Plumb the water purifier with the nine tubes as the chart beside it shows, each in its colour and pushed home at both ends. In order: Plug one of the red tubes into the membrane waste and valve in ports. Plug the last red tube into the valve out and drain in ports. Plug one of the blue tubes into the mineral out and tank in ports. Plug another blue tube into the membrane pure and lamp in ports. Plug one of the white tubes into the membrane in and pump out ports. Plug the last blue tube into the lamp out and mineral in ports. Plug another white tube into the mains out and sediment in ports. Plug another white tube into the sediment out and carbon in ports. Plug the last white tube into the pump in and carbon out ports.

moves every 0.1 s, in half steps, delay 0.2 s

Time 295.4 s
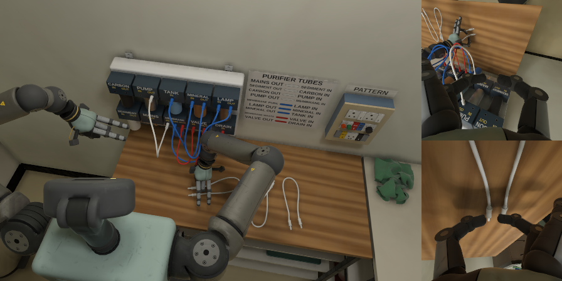C556 R492825407479596483526489404018t500481629i523602629m500517630r477603629e549715371 L410734409539592507408537515017t500518629i523397629m500483630r477398629e320673361

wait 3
R501498496
R503498496
hold
hold
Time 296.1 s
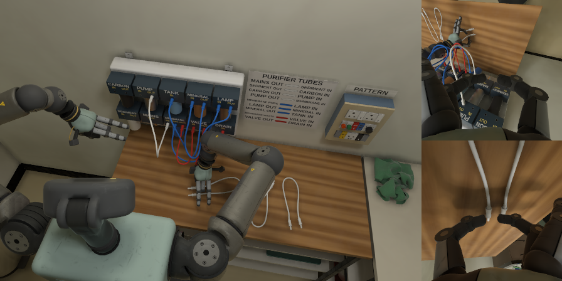C556 R492825407479596483526489404018t500481629i523602629m500517630r477603629e549715371 L410734409539592507408537515017t500518629i523397629m500483630r477398629e320673361

hold
R498510498502500500500
R498522498
R499528496502500498500
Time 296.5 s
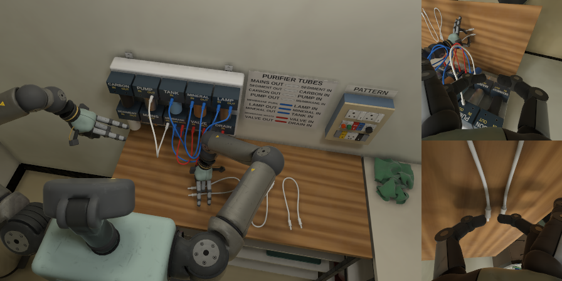C556 R492825407479596483526489404018t500481629i523602629m500517630r477603629e549715371 L410734409539592507408537515017t500518629i523397629m500483630r477398629e320673361

R500528498
R500522498
R500516498
hold
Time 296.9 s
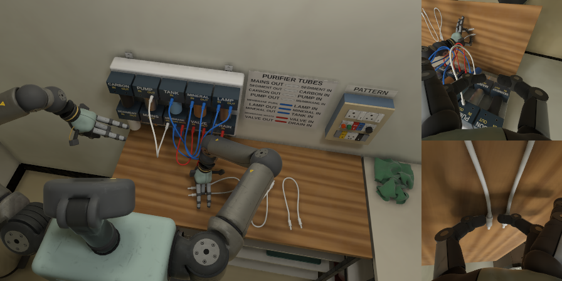C556 R492831406479597484526490404018t500481629i523602629m500517630r477603629e548718371 L410734409539592507408537515017t500518629i523397629m500483630r477398629e320673361

R500502498
Rt500502500m500499500
Rt500505500m500496500
hold
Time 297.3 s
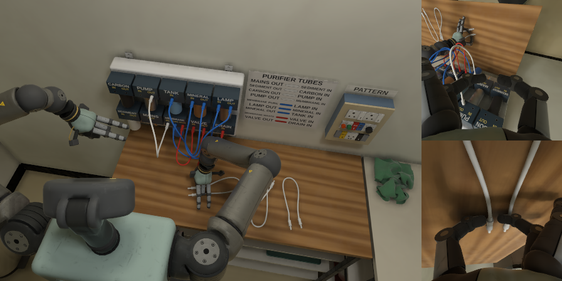C556 R492833406479597484526490404017t500482628i523602629m500517630r477603629e547720372 L410734409539592507408537515017t500518629i523397629m500483630r477398629e320673361

Rt500504501m500496501
Rt500503501m500496501
Rt500503500m500495500
Rt500503500m500495500
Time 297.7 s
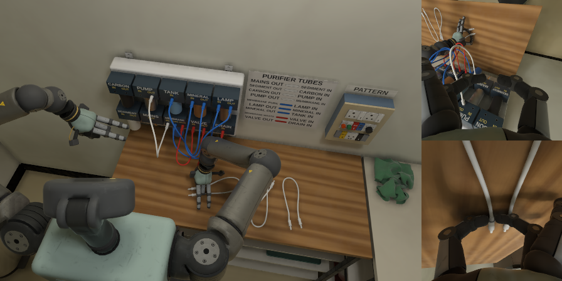C556 R492833407479597484526490404009t500486629i523602629m500513631r477603629e547720372 L410734409539592507408537515017t500518629i523397629m500483630r477398629e320673361

Rt500499500m500499499
Rt500507495i500497503m500486491r500497503
Rt500515489i500495504m500475481r500495504
Rt500520485i500494505m500469473r500494505
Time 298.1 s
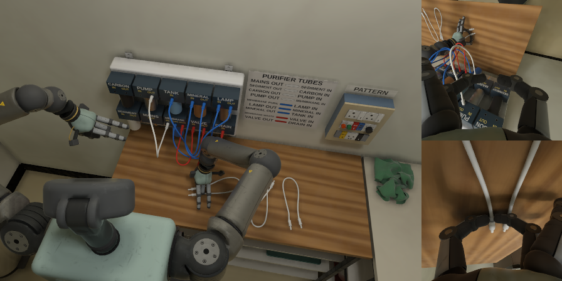C556 R492833406480597484526490404006t500487629i523602629m500511631r477603629e547720372 L410734409539592507408537515017t500518629i523397629m500483630r477398629e320673361

Rt500517488i500494505m500474480r500494505
Rt500519486i500494505m500473478r500494505
Ri500493505r500493505
Rt500519486i500493504r500493504
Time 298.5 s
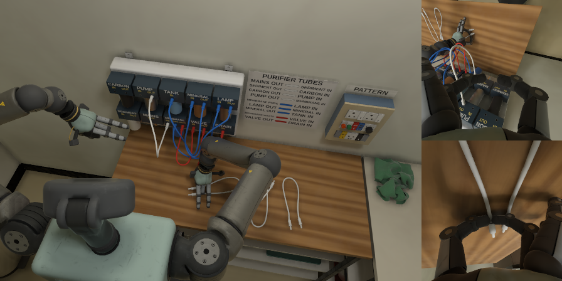C556 R492833406480597484526490404000t500489628i523596634m500507628r477596634e547720372 L410734409539592507408537515017t500518629i523397629m500483630r477398629e320673361

Ri500493504m500472477r500493504
Ri500493504r500493504
Ri500493504r500493504
Rr500493504
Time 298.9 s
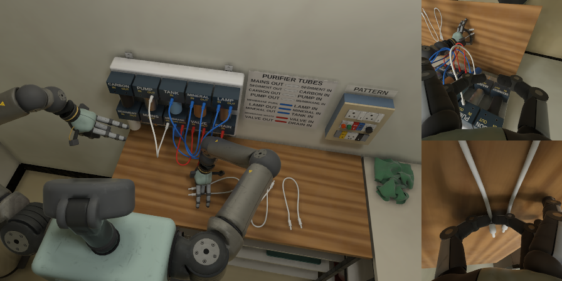C556 R492833406480597484526489404000t500489628i523590638m500507629r477588640e547720372 L410734409539592507408537515017t500518629i523397629m500483630r477398629e320673361

Ri500493504r500493503
hold
hold
R500472500 L498504498496498497500t500504500m500496500
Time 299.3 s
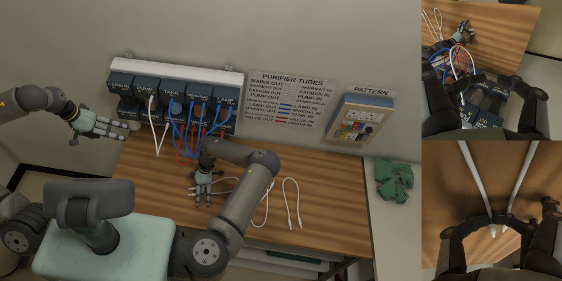C556 R492833406480597484526489404000t500489628i523589639m500507629r477579644e547720372 L410734409539592507408537515017t500518629i523397629m500483630r477398629e320673361

R507446495 L494508499493494496500t500505500m500495500
R535442479t500519486i500493503 L492512500489492496500
R566452459t500518487i500494503m500474479e560460455 L492516498487490493500t500503500e496510499
R586466449t500519485m500472476e567466445 L492518498487488493500e494514499
